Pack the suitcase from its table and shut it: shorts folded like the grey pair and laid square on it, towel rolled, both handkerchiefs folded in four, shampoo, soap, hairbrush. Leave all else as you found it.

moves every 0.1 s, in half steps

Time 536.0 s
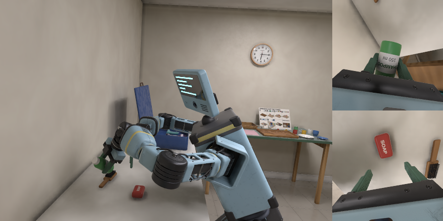C509 R474634559500600501400500508090e503580630 L437610499448584517554547430049e510577427

R489524459 L523494472518484481500
R489524459 L522494474518484481500
R491524460 L519494475518484483500
R492524461 L518498476518484483500
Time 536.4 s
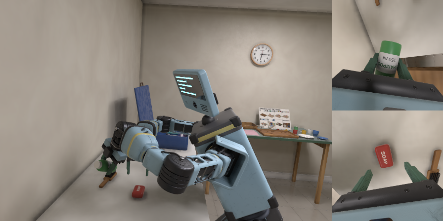C509 R472640550500600501400500508090e501584621 L442609493457588523568548445049e515579423

R494520469 L514498483514486486500
R496514478 L509498489509492489500
R496508488 L506500494505496496500
L501500498
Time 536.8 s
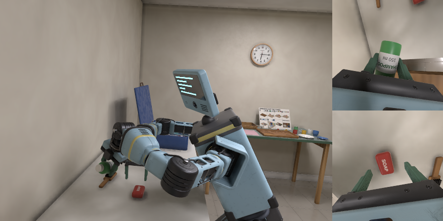C509 R471643544500600500400500508090e501586615 L444609490462589527576546454049e517580421

L500498500500500500500
hold
hold
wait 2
R501498503
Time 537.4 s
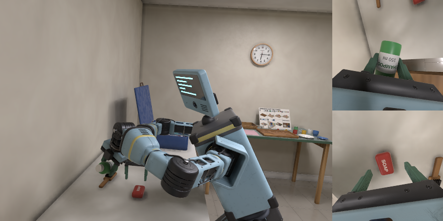C509 R471643544500600500400500508090e501586615 L444608490463589527576546454049e517580421

hold
hold
hold
R506510506500500500495 L500500500
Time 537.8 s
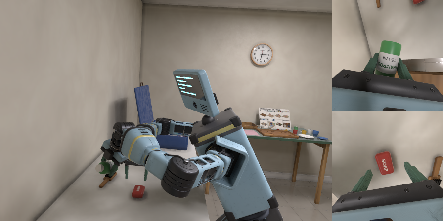C509 R471643545500600500400500508090e501586616 L444608490463589527576546454049e517580421

R511520512
R515532517
R517542518
R513546513
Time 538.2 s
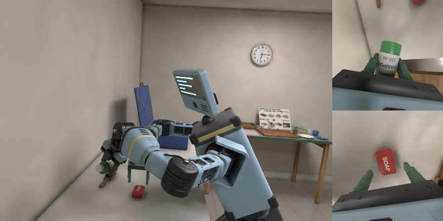C509 R474651549500600500400500508085e501589620 L444609490463589527576546454049e517580421

R508548506
R503550502e498518499
R502548501 Le499500502
R502540501
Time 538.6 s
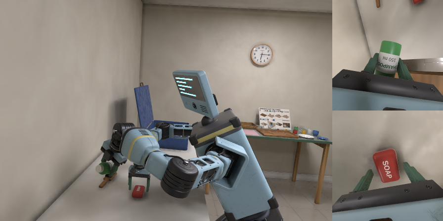C509 R475661549500600500400500508085e501594620 L444609490463589527576546454049e517580421

R500528500
R500518500
hold
hold
hold
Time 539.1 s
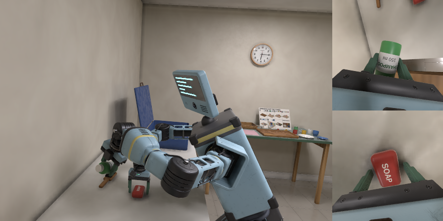C509 R475665549500600500400500508085e501596620 L444609490463589527576546454049e517580421

R500498500500498500495
hold
R500500500499500502495
hold
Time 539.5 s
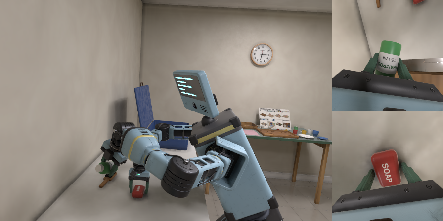C509 R475664549500600500400500508075e501596620 L444609490463589527576546454049e517580421

R502500501500500500495
hold
R500500500500500500495
hold
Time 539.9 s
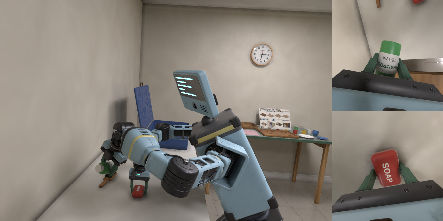C509 R475664549500600500400500508065e501596620 L444609490463589527576546454049e517580421

R500500500500500500495
hold
R500500500500500500495
hold
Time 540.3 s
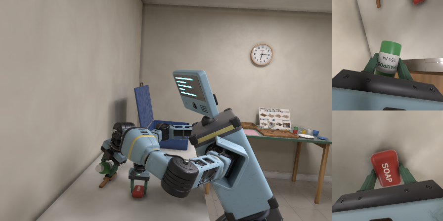C509 R475664549500600500400500508060e501596620 L444609490463589527576546454049e517580421

hold
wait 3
R500484500
R502468501
R501458503
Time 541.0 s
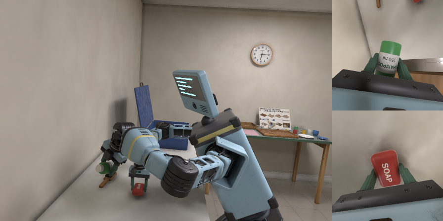C509 R475661549500600500400500508060e501594621 L444609490463589527576546454049e517580421

R501458503
R499460502
R500464500
R502478501
